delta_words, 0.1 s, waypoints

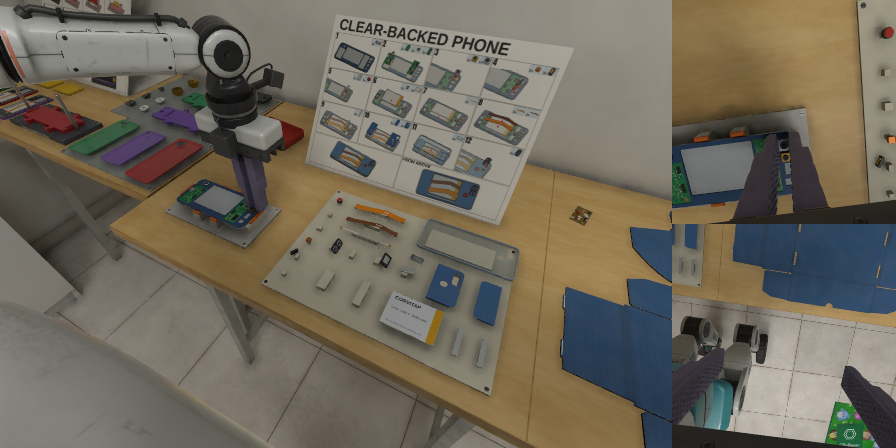R 367 88 -39, 0 100 0, 88 0 -47, 128. L -146 397 447, 0 100 1, 88 0 -47, 12. Base. Head 28 46. Camera 1287, 0 72 70, 100 0 0

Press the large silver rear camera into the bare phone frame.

R up 1 away 2 tipaway 0 L down 3 tipaway 0 open 3 E497499
